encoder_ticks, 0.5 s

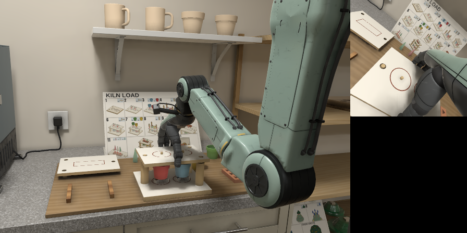R joints 51 -1 119 -5 -81 8, 379 -365 114, 0 1 -100, 51 -86 0, 115, tips 20 -25 140, 27 139 139, 5 139 142, -16 139 137. Torso joints 825. Base. Camera 176 490 426, 21 -96 -20, -97 -22 4
2629,2031,3399,1994,1128,2137,115,20,-25,140,27,139,139,5,139,142,-16,139,137,825,0,0,2048

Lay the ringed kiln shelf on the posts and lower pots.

2628,2027,3391,1992,1143,2139,115,19,-6,146,27,129,144,6,130,144,-16,135,139,825,0,0,2048
